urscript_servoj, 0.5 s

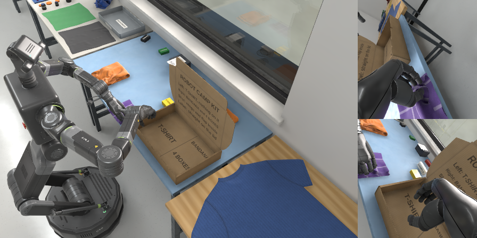R joints 102 75 -107 122 79 -41 15, 427 -242 191, 8 6 -99, 79 61 10, 39, tips 15 20 124, 21 74 126, 4 74 126, -13 75 122, -28 76 109. L joints 53 35 -80 112 49 -50 -16, 385 3 25, 30 2 -95, -5 100 0, 11, tips 16 -37 122, 21 -62 124, 4 -64 125, -12 -62 122, -27 -64 109. Torso joints 322. Base. Camera -55 -1234 1385, 39 55 -74, 82 -57 1
servoj([1.7798, 1.3069, -1.8749, 2.1375, 1.3712, -0.7098, 0.2585]) # right
rq_move(151) # right
set_thumb([0.015, 0.020, 0.124]) # right
set_index([0.021, 0.074, 0.126]) # right
set_middle([0.004, 0.074, 0.126]) # right
set_ring([-0.013, 0.075, 0.122]) # right
set_little([-0.028, 0.076, 0.109]) # right
servoj([0.9169, 0.6040, -1.3941, 1.9501, 0.8488, -0.8709, -0.2768]) # left
rq_move(226) # left
set_thumb([0.016, -0.037, 0.122]) # left
set_index([0.021, -0.062, 0.124]) # left
set_middle([0.004, -0.064, 0.125]) # left
set_ring([-0.012, -0.062, 0.122]) # left
set_little([-0.027, -0.064, 0.109]) # left
set_torso([0.322])
set_base([0.000, 0.000, 0.0000])

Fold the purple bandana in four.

set_ring([-0.013, 0.074, 0.122]) # right
servoj([0.9172, 0.5949, -1.3938, 1.9468, 0.8450, -0.8751, -0.2725]) # left
rq_move(255) # left
set_thumb([0.019, -0.063, 0.111]) # left
set_index([0.020, -0.046, 0.119]) # left
set_middle([0.004, -0.054, 0.122]) # left
set_ring([-0.012, -0.058, 0.122]) # left
set_little([-0.027, -0.059, 0.109]) # left
set_base([0.000, 0.000, -0.0001])
